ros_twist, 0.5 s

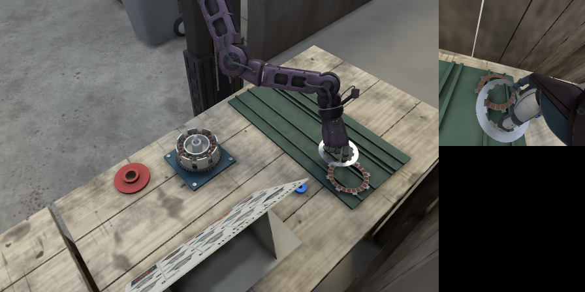R 609 -124 78, 8 13 -99, 82 -58 -1, 42, tips 14 1 106, 18 77 106, 5 34 54, -8 32 50, -18 32 46. Base. Camera 824 -707 792, -50 37 -78, 64 76 -5

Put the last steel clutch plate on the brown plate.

twist: {linear: {x: 0.003, y: -0.003, z: -0.002}, angular: {x: 0.00, y: 0.00, z: 0.00}}
gripper: {position: 0.064}
thumb: {thumb_x: 0.000, thumb_y: 0.000, thumb_z: 0.000}
index: {index_x: 0.000, index_y: 0.000, index_z: 0.000}
middle: {middle_x: 0.000, middle_y: 0.000, middle_z: 0.000}
ring: {ring_x: 0.000, ring_y: 0.000, ring_z: 0.000}
little: {little_x: 0.000, little_y: 0.000, little_z: 0.000}
cmd_vel: {linear: {x: -0.005, y: 0.013}, angular: {z: -0.046}}
